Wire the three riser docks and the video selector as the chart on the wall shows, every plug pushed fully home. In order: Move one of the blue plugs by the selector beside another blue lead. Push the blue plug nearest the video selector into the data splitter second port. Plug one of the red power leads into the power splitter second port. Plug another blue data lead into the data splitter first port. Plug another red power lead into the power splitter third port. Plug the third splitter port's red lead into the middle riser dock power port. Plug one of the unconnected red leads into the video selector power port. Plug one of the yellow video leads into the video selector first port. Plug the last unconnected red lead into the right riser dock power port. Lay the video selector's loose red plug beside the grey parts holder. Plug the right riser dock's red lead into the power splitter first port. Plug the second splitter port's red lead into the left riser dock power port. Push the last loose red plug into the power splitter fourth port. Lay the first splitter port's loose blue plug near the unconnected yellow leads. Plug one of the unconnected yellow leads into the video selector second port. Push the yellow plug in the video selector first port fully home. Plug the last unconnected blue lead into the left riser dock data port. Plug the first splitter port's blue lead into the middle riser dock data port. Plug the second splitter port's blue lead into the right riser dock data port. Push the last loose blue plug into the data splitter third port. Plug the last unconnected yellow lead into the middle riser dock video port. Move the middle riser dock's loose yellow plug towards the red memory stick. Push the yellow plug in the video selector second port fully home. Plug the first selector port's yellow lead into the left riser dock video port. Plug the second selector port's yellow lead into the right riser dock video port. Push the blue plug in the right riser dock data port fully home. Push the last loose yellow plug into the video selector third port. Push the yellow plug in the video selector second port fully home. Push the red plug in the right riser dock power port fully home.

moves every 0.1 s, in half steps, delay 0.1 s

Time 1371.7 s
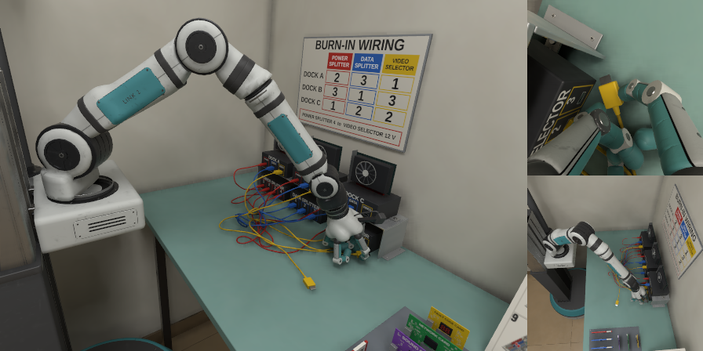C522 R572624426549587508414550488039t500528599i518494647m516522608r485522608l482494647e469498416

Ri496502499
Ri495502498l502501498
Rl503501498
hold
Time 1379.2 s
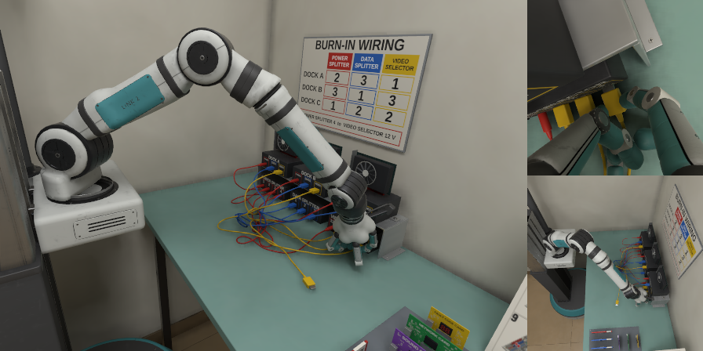C522 R573621429536584539439553441039t500528600i515502645m516522608r484522608l483499646e472503408

hold
R502498504502500498500
hold
hold
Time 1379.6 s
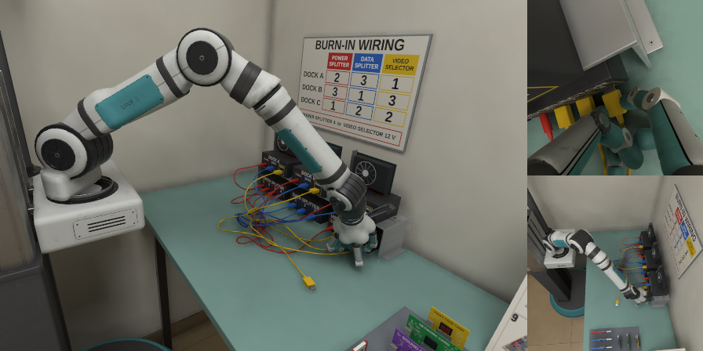C522 R573621430537584541440555442039t500528600i514503645m516522608r484522608l483500646e473503408

R504498504502500498500
R504498504504500496500
R504500506504500496500
R504500506504500496500
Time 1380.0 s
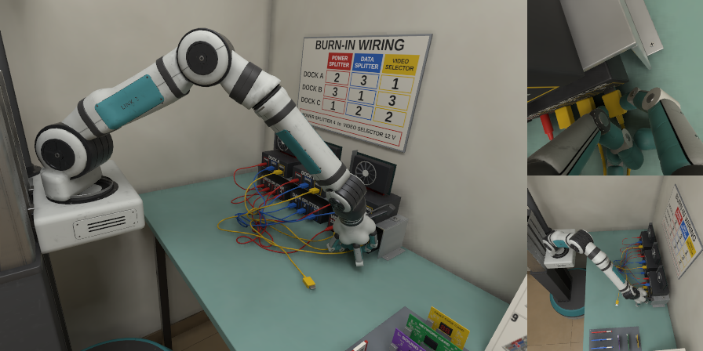C522 R574621430539582542441557443039t500528599i514503645m516522608r484522608l483500646e473503408

R504500506504500496500
R504498504504500496500
hold
hold
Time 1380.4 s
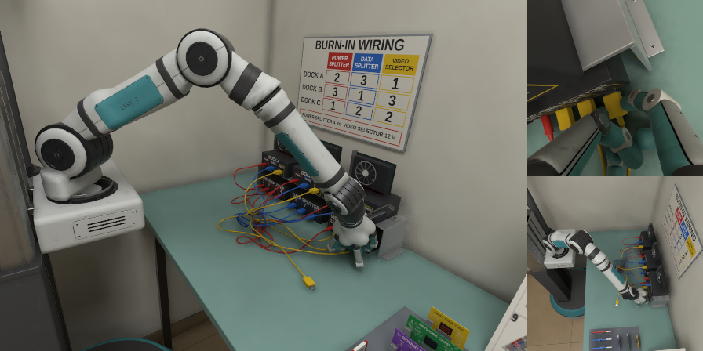C522 R574621430540580544442559444039t500528600i514504644m516522608r484522608l482501646e473503407

R500498504
R498498502
R498500500
R496500498
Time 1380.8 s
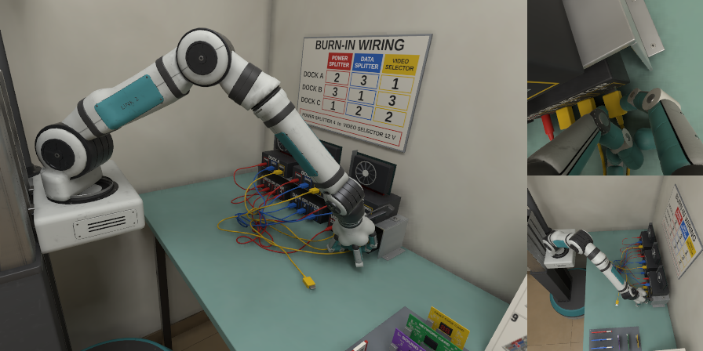C522 R574621430540580544442559444039t500528599i514503644m516522608r484522608l482500646e473503407

hold
hold
hold
Ri509497500l496499500
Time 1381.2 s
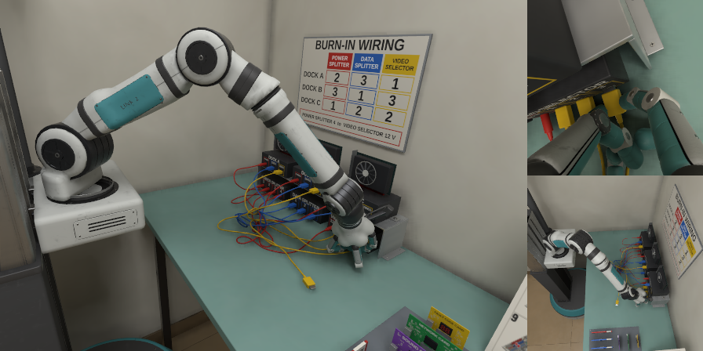C522 R573621430540580544442559444039t500528600i514502645m516522608r484522608l483498647e472503407

Rl495498500
Ri509497500l494498500
hold
Ri500499500l500500501
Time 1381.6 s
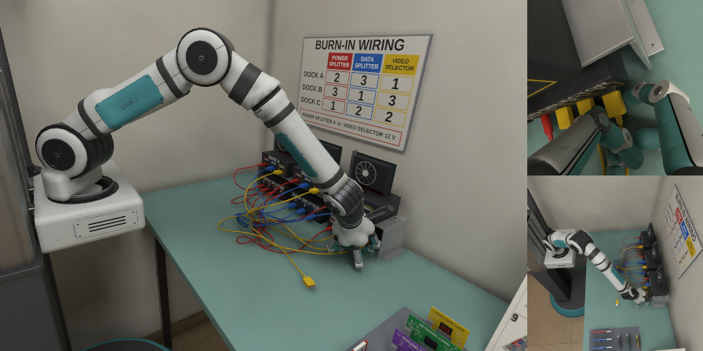C522 R574621430541580544442560444039t500528599i523499645m516522608r484522608l478497646e472503407

Ri497500500l502500502
Rl506501501
Rl506502501
Ri498500500l503501499
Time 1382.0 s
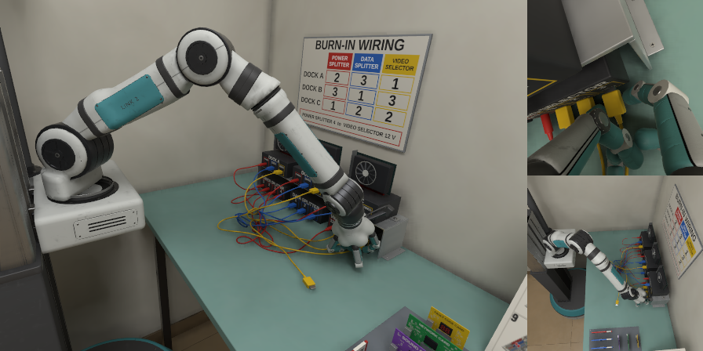C522 R573621430540580544442560444039t500528600i520499645m516522608r484522608l482498648e472503407

Rl501500498
Rl497498498
Rl494497499
Rl494498499
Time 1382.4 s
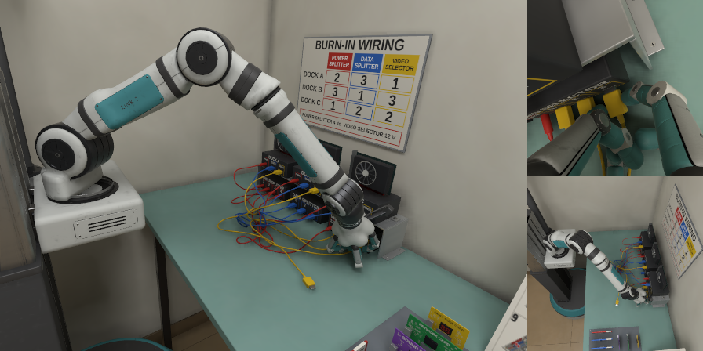C522 R573621430540580544442560444039t500528599i519499645m516522608r484522608l480497646e472503407

Rl499500500
R498496500i500499501l502501501
R498494500l506502501
R498492500l504501501
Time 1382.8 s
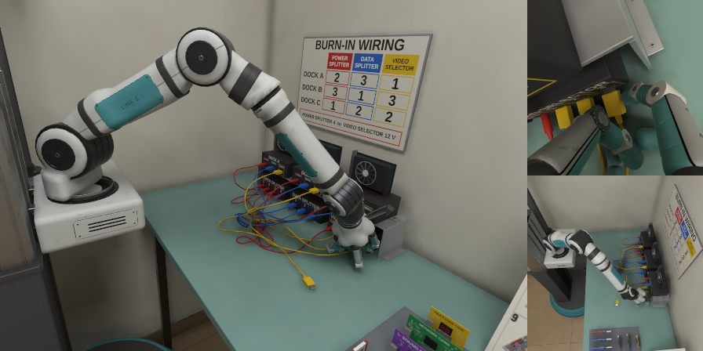C522 R574621430540580544442560444039t500528600i519498645m516522608r484522608l480497647e472503407

R498492500i499498501l501499500
R496492498l500497499
R490494495498506502500l499498499
R485496493494512504500i499499500
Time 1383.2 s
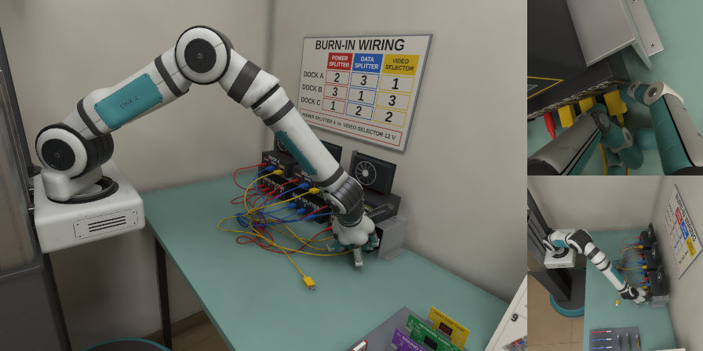C522 R573620429541581543441559445039t500528600i519496646m516522608r484522608l481495647e471501407

R483496493492512505500i499499500l499499500
R483498493492512505500i499498500
R485498493492514505500
R485500493494512502500
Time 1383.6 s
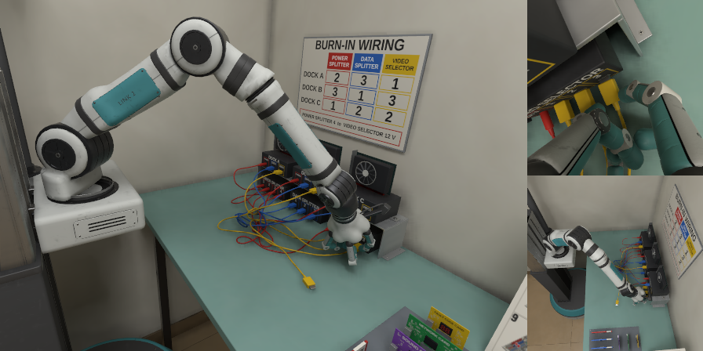C522 R570620427541584534433554448039t500528599i518495646m516522608r484522608l481494647e469498409

R490506497496506502500
R496510498496502502500
hold
hold
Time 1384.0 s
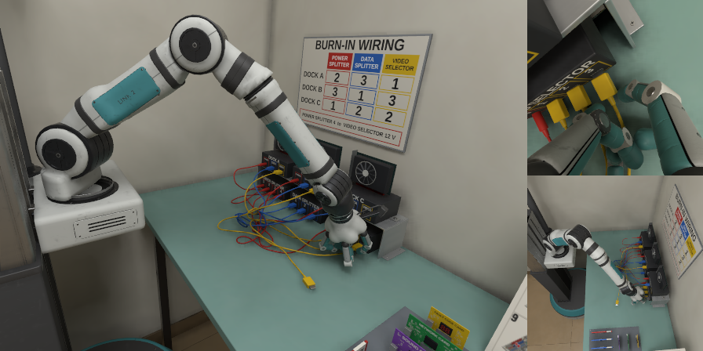C522 R569622427541586531431551449039t500528600i517494646m516522608r484522608l481494647e469498410

R498498500
hold
R498500500
R496502498
R494504498
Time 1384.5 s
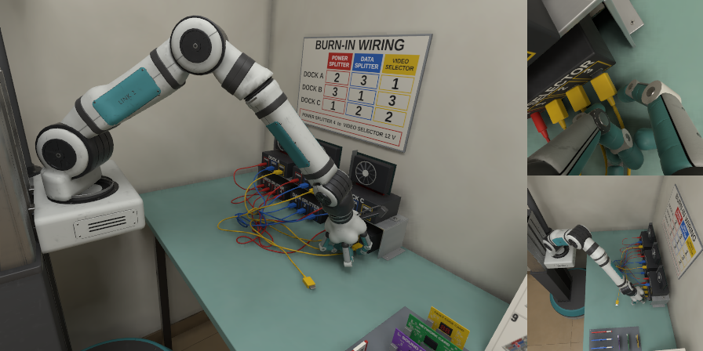C522 R569622427541586531431551449039t500528599i517494646m516522608r484522608l481494647e469498410

hold
hold
hold
Ri496501500l506502500
hold
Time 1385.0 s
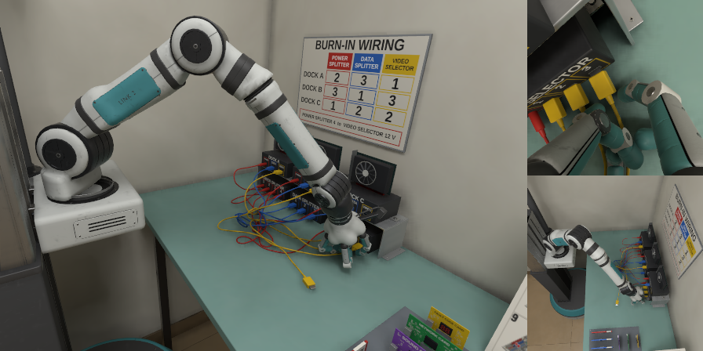C522 R568623427541586531431551449039t500528600i517494646m516522608r484522608l481494647e469498410

hold
hold
Rl501500500
hold
hold
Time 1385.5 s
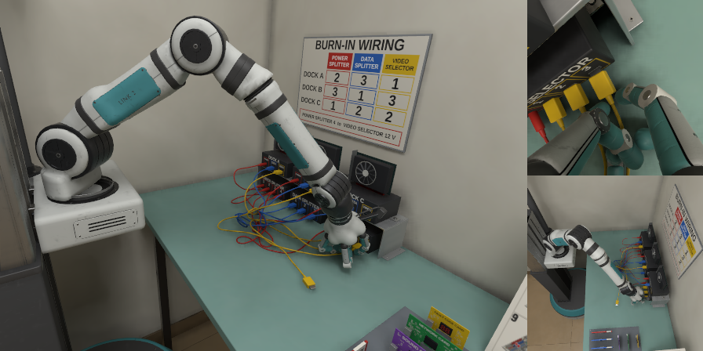C522 R568623427541586531431551449039t500528600i514495646m516522608r484522608l486496647e469498410

hold
hold
R498500502502506500500
R498502502504512502500
R498500502
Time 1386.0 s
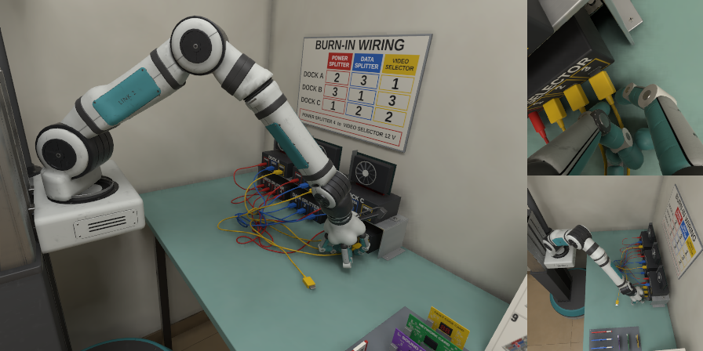C522 R568623427542586530429552452039t500528599i514495646m516522608r484522608l486496647e469498410

hold
hold
Ri496502500l504501500
hold
hold
